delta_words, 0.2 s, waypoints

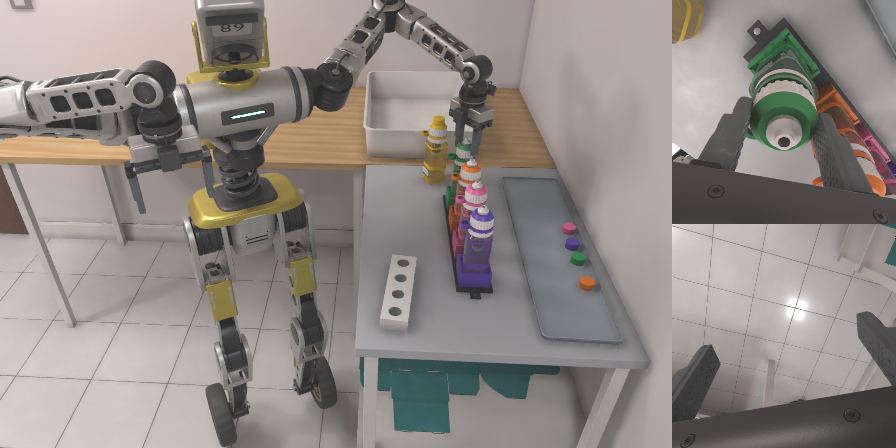R -292 538 843, 0 100 0, 92 0 40, 110. L 333 710 1343, 0 100 0, 52 0 -85, 49. Base. Camera 903, -1 58 81, 100 2 0

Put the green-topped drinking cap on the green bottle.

R right 0 L down 1 cw 26 close 10 B500500500
